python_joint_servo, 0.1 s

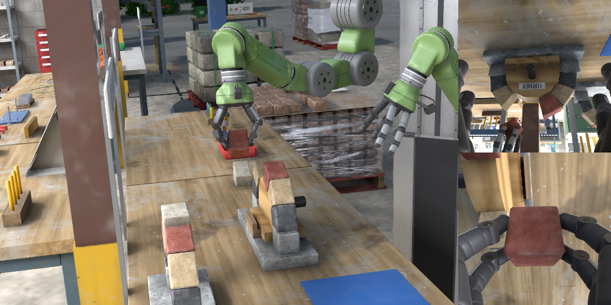R joints 19 2 73 47 120 159 144, 546 -324 246, 14 11 -98, 66 -75 1, 44, tips 18 -30 146, 18 30 146, -18 30 146, -18 -30 146. L joints -23 -30 59 108 70 -140 -58, 402 -13 249, 31 -42 -85, 81 59 0, 126, tips 19 74 147, 18 -74 147, -18 -75 147, -18 74 147. Torso joints 810. Base. Camera 1828 535 652, -79 -55 -27, -55 83 -6
right.servo_j([0.340, 0.039, 1.283, 0.818, 2.091, 2.774, 2.519])
right.gripper.move(0.044)
right.move_thumb(0.018, -0.030, 0.146)
right.move_index(0.018, 0.030, 0.146)
right.move_middle(-0.018, 0.030, 0.146)
right.move_ring(-0.018, -0.030, 0.146)
left.servo_j([-0.402, -0.526, 1.036, 1.893, 1.223, -2.435, -1.010])
left.gripper.move(0.126)
left.move_thumb(0.019, 0.074, 0.147)
left.move_index(0.018, -0.074, 0.147)
left.move_middle(-0.018, -0.075, 0.147)
left.move_ring(-0.018, 0.074, 0.147)
torso.move(0.810)
base.move(0.000, 0.000, 0.000)

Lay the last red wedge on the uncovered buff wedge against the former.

right.servo_j([0.129, 0.078, 1.382, 0.527, 1.832, 2.789, 2.574])
right.gripper.move(0.028)
right.move_thumb(0.018, -0.012, 0.141)
right.move_index(0.018, 0.002, 0.137)
right.move_middle(-0.018, 0.002, 0.137)
right.move_ring(-0.018, -0.002, 0.137)
left.servo_j([-0.403, -0.495, 0.964, 1.936, 1.225, -2.437, -1.008])
left.move_thumb(0.019, 0.075, 0.147)
left.move_middle(-0.018, -0.074, 0.147)
torso.move(0.817)
